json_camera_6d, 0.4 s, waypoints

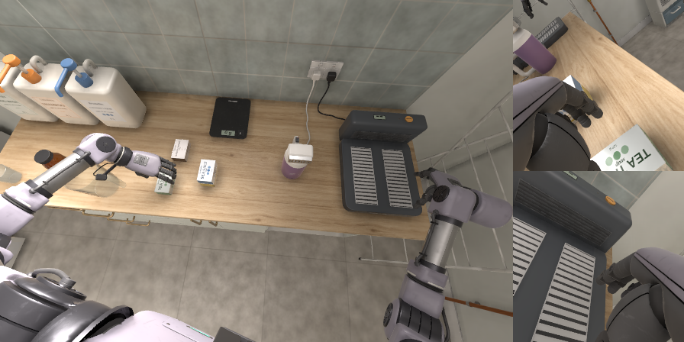R 551 64 702, 0 36 93, 36 -87 34, 96, tips 15 -12 123, 26 105 124, 5 106 125, -16 106 122, -40 102 103. L -369 26 782, 1 36 93, -99 -13 6, 88, tips 15 5 125, 25 -99 126, 5 -98 126, -15 -98 122, -38 -95 107. Base. Camera 817, 0 -36 -93
{"right": {"position": [0.551, 0.064, 0.702], "rotation": [-0.933, -0.334, 0.131, 0.359, -0.870, 0.338], "gripper": 0.096, "thumb": [0.015, -0.012, 0.123], "index": [0.026, 0.105, 0.124], "middle": [0.005, 0.106, 0.125], "ring": [-0.016, 0.106, 0.122], "little": [-0.040, 0.102, 0.103]}, "left": {"position": [-0.369, 0.026, 0.782], "rotation": [-0.144, 0.923, -0.358, -0.990, -0.129, 0.064], "gripper": 0.088, "thumb": [0.015, 0.005, 0.125], "index": [0.025, -0.099, 0.126], "middle": [0.005, -0.098, 0.126], "ring": [-0.015, -0.098, 0.122], "little": [-0.038, -0.095, 0.107]}, "base": [0.000, 0.000, 0.000]}

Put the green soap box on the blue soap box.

{"right": {"position": [0.552, 0.064, 0.702], "rotation": [-0.933, -0.334, 0.131, 0.359, -0.870, 0.338], "gripper": 0.096, "thumb": [0.015, -0.012, 0.123], "index": [0.026, 0.105, 0.124], "middle": [0.005, 0.106, 0.125], "ring": [-0.016, 0.106, 0.122], "little": [-0.040, 0.102, 0.103]}, "left": {"position": [-0.369, 0.041, 0.827], "rotation": [-0.143, 0.923, -0.358, -0.990, -0.128, 0.066], "gripper": 0.076, "thumb": [0.015, -0.003, 0.125], "index": [0.024, -0.092, 0.126], "middle": [0.005, -0.091, 0.126], "ring": [-0.014, -0.091, 0.122], "little": [-0.037, -0.089, 0.109]}, "base": [0.000, 0.000, 0.000]}
